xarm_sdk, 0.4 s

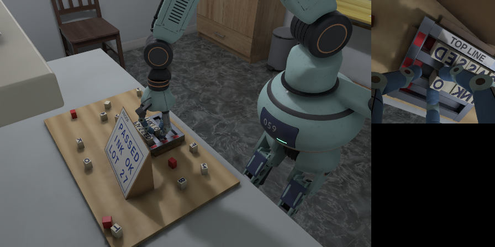R 395 -178 857, 7 -1 -100, -2 -100 1, 25, tips 0 -25 146, 16 9 147, -16 9 147. Base. Camera 723 435 1429, -45 -64 -62, -82 58 0
arm.set_servo_cartesian([395.5, -177.9, 857.1, 179.3, -4.2, -1.1])
arm.set_gripper_position(151)
arm.move_thumb(0.0, -25.4, 146.4)
arm.move_index(15.8, 8.5, 147.0)
arm.move_middle(-16.2, 8.8, 147.1)
base.move(0.0, 0.0, 0.0)

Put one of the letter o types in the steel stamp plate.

arm.set_servo_cartesian([395.2, -178.9, 853.3, 179.3, -4.3, -1.1])
arm.set_gripper_position(62)
arm.move_thumb(0.0, -25.2, 146.5)
arm.move_index(9.1, 7.4, 144.8)
arm.move_middle(-8.7, 7.9, 144.3)
base.move(0.0, -0.2, 0.0)
